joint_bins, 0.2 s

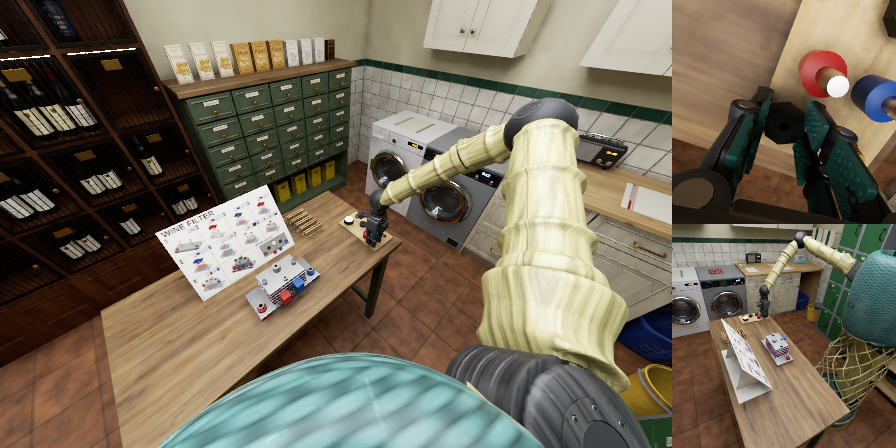R joints 115 49 23 100 103 42 9, 690 -452 40, 0 0 -100, 43 -90 0, 31. Torso joints 821. Base. Camera 126 -33 813, 66 -27 -70, -38 -92 0

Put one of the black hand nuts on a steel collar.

130 129 128 129 129 130 127 48 128 128 128 128
